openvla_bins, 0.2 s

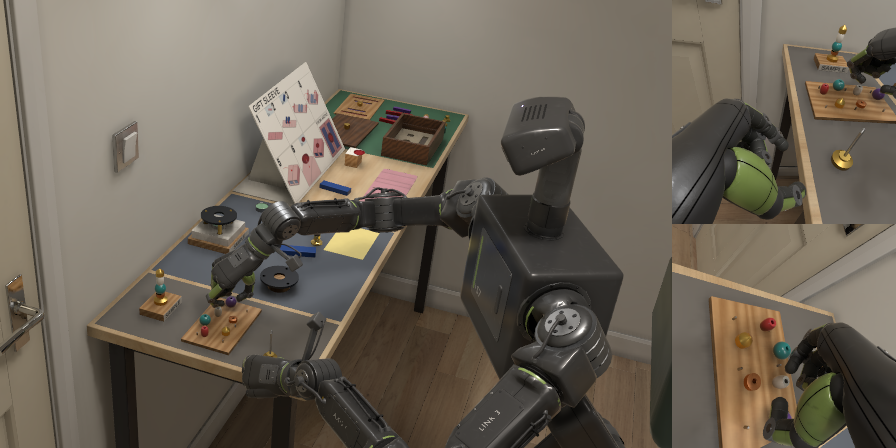R -230 172 1799, -18 76 62, -84 21 -50, 16, tips 17 25 106, 17 68 108, 6 44 74, -10 40 66, -21 39 60. L -131 285 1603, 0 27 96, 99 14 -3, 23, tips 15 -20 124, 15 -73 125, 6 -43 74, -10 -40 66, -21 -39 59. Base. Camera 1094, 8 -87 -49

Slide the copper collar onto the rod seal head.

130 135 128 128 128 128 42 128 128 128 128 128 128 128 128 128 128 128 128 128 128 128 128 128 128 128 128 128 61 128 128 128 128 128 128 128 128 128 128 128 128 128 128 128 128 128 128
